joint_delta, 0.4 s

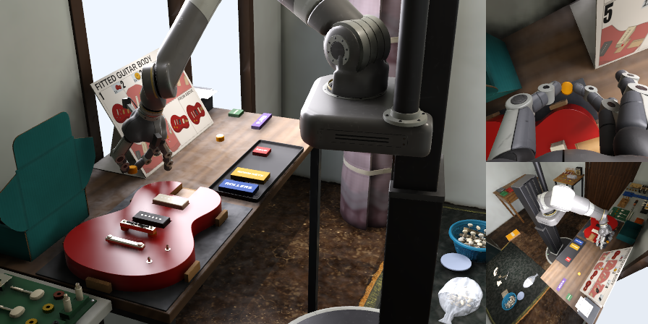R joints 36 60 54 118 87 -58 51, 627 41 91, 41 -13 -90, -56 -82 -14, 20, tips 0 -23 175, 30 96 176, 0 20 177, -30 96 176. Torso joints 841. Base. Camera -62 1448 855, 24 -86 -45, -97 -25 -3

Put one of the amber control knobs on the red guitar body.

R550492557619402562471485t500510497i500500500m500487495r500500500 B500500500
